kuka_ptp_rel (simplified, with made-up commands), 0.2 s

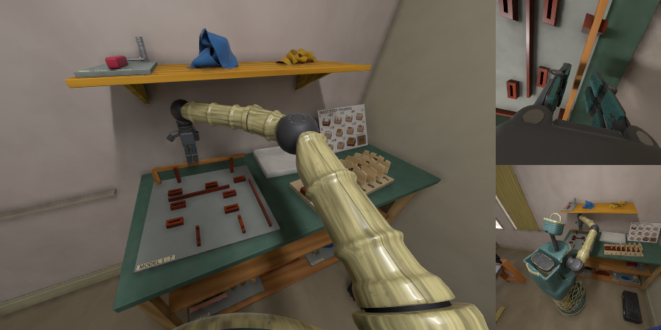R joints 104 -7 79 59 -72 -87 -45, 815 288 1041, 0 0 -100, 95 32 0, 36. Torso joints 620. Base. Head 1 36. Camera 138 2 1485, 81 2 -58, 2 -100 0

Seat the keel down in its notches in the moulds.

PTP_REL {A1 -0.15, A2 -0.02, A3 -0.18, A4 0.03, A5 -0.04, A6 0.22, A7 0.01}
